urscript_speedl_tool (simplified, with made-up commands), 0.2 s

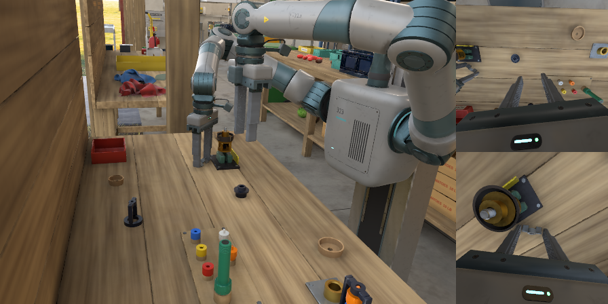R -65 477 1143, 0 100 0, -43 0 -90, 60. L 54 275 842, 0 100 0, 43 0 -90, 50. Base. Camera 494, 2 36 93, 100 -5 0

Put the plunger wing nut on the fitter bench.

right: speedl(in_tool([0.001, 0.000, 0.003, 0.00, 0.00, 0.00]), a=5)
right: rq_move(136)
left: speedl(in_tool([0.000, 0.000, 0.000, 0.00, 0.00, 0.00]), a=5)
left: rq_move(156)
set_base([0.000, 0.000, 0.00])
